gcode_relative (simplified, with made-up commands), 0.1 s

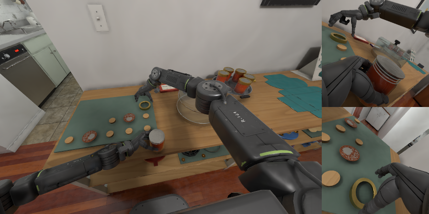R 653 -9 824, 0 0 -100, 26 97 0, 81, tips 13 -11 103, 20 89 104, 5 88 106, -8 34 55, -17 33 50. L 373 -42 809, -25 -92 -29, -97 26 0, 63, tips 12 -3 105, 17 -78 105, 3 -78 105, -11 -78 102, -23 -74 92. Base. Head -11 45. Camera 134 -15 1277, 69 -14 -71, -19 -98 0

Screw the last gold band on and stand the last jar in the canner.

T1 G91 G1 X-0.3 Y-0.1 Z-2.5
T1 M100 (thumb) 0.0 1.6 0.4
T2 G91 G1 X0.0 Y0.0 Z0.0 A0.0 B0.0 C0.0 S47.9
